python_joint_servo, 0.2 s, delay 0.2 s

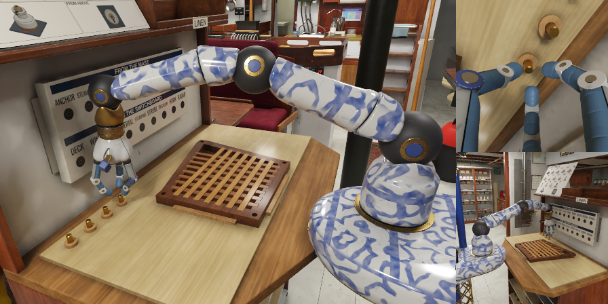R joints -5 62 25 45 -24 72 23, 697 156 62, 9 0 -100, 100 1 9, 27, tips 0 -21 146, 19 11 147, -19 10 147. Torso joints 549. Base. Camera 155 677 487, 37 -83 -43, -92 -40 -2
arm.servo_j([-0.091, 1.088, 0.432, 0.778, -0.426, 1.249, 0.398])
arm.gripper.move(0.027)
arm.move_thumb(0.000, -0.021, 0.146)
arm.move_index(0.019, 0.011, 0.147)
arm.move_middle(-0.019, 0.010, 0.147)
torso.move(0.549)
base.move(0.000, 0.000, 0.000)

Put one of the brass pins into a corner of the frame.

arm.servo_j([-0.083, 1.093, 0.426, 0.816, -0.427, 1.208, 0.404])
arm.move_middle(-0.019, 0.011, 0.147)
